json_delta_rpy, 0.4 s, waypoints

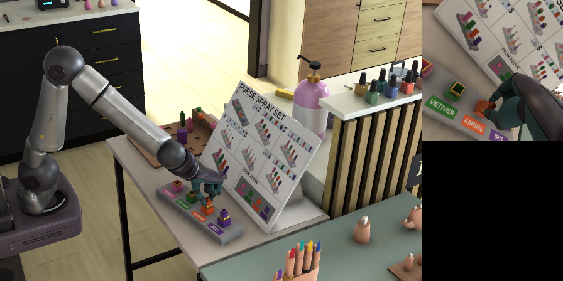R 487 -208 70, 4 -8 -100, 98 21 2, 2, tips 15 36 124, 16 61 125, 7 45 63, -10 42 56, -22 42 52. Base. Camera -84 -1344 1033, 39 76 -51, 89 -45 1

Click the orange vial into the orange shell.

{"arm": {"position": {"x": 0.1, "y": -0.2, "z": 11.8}, "rotation": {"roll": -0.4, "pitch": 0.3, "yaw": 0.1}, "grip": 0.16, "thumb": {"thumb_x": 0.2, "thumb_y": -11.2, "thumb_z": 0.4}, "index": {"index_x": -0.1, "index_y": 10.6, "index_z": 0.4}, "middle": {"middle_x": 0.0, "middle_y": 0.0, "middle_z": 2.0}, "ring": {"ring_x": 0.0, "ring_y": 0.0, "ring_z": 2.0}, "little": {"little_x": 1.0, "little_y": -1.3, "little_z": 1.1}}, "base": {"forward": -0.4, "left": 0.4, "turn_left": 0.0}}
